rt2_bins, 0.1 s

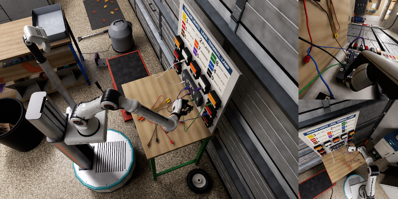R 815 76 168, 85 26 -46, -30 96 0, 0, tips 21 53 176, 24 81 178, 9 65 89, -14 62 79, -32 59 72. Base. Camera 557 -707 1564, -2 53 -85, 100 -5 -5

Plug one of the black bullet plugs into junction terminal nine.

0 129 137 130 128 128 128 255 128 128 128 128 128 128 128 128 128 128 128 128 128 128 128 128 128 128
